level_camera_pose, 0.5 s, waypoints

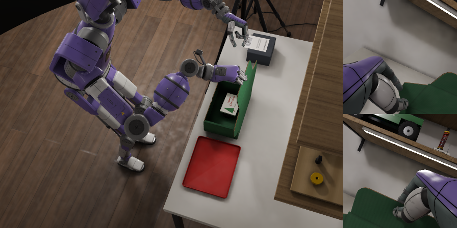R 160 1360 906, 63 77 5, 75 -60 -27, 0, tips 16 39 124, 18 52 126, 6 44 64, -10 42 57. L 164 1418 1126, 0 50 -87, -100 0 0, 10, tips 15 -29 124, 15 -64 125, 6 -44 74, -10 -40 66. Base. Camera 1654, -8 87 49, 100 9 0
R540840477563577505575440473000t500500500i500500500m500500500r500500500 L541855532500550413400500500010t500500500i500500500m500500500r500500500 B500500500

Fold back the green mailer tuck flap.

R533843479580560499558421479000t501518493i502480491m500501499r500501499 L541855532500550414400500500010
